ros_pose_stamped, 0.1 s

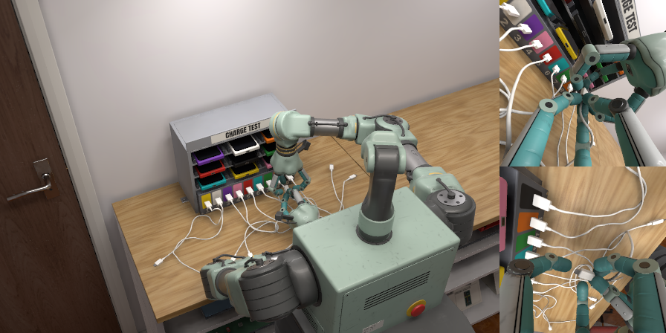R 526 -76 102, -1 0 -100, -99 14 1, 36, tips 0 -26 132, 23 13 133, -23 12 132. L 497 -73 107, 99 -11 -4, 4 1 100, 1, tips 0 8 146, 8 -6 147, -6 -4 146. Base. Camera -544 495 1253, 69 -30 -66, -42 -91 -3
right_pose: {position: {x: 0.5260, y: -0.0757, z: 0.1023}, orientation: {x: 0.656, y: -0.755, z: -0.003, w: 0.004}}
right_gripper: {position: 0.0360}
right_thumb: {thumb_x: 0.0000, thumb_y: -0.0261, thumb_z: 0.1322}
right_index: {index_x: 0.0228, index_y: 0.0127, index_z: 0.1326}
right_middle: {middle_x: -0.0225, middle_y: 0.0125, middle_z: 0.1320}
left_pose: {position: {x: 0.4968, y: -0.0732, z: 0.1068}, orientation: {x: 0.533, y: 0.484, z: 0.459, w: 0.521}}
left_gripper: {position: 0.0006}
left_thumb: {thumb_x: 0.0000, thumb_y: 0.0080, thumb_z: 0.1459}
left_index: {index_x: 0.0076, index_y: -0.0056, index_z: 0.1465}
left_middle: {middle_x: -0.0063, middle_y: -0.0039, middle_z: 0.1460}
base: {forward: 0.0000, left: 0.0000, turn_left: 0.000}

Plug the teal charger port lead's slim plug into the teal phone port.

right_pose: {position: {x: 0.5267, y: -0.0764, z: 0.1049}, orientation: {x: 0.652, y: -0.758, z: 0.020, w: -0.001}}
right_gripper: {position: 0.0305}
right_thumb: {thumb_x: 0.0000, thumb_y: -0.0211, thumb_z: 0.1322}
right_index: {index_x: 0.0178, index_y: 0.0107, index_z: 0.1326}
right_middle: {middle_x: -0.0185, middle_y: 0.0105, middle_z: 0.1320}
left_pose: {position: {x: 0.4969, y: -0.0730, z: 0.1067}, orientation: {x: 0.533, y: 0.484, z: 0.458, w: 0.521}}
left_gripper: {position: 0.0099}
left_thumb: {thumb_x: 0.0000, thumb_y: -0.0075, thumb_z: 0.1368}
left_index: {index_x: -0.0127, index_y: 0.0076, index_z: 0.1311}
left_middle: {middle_x: 0.0131, middle_y: 0.0077, middle_z: 0.1315}
base: {forward: 0.0001, left: 0.0000, turn_left: 0.000}
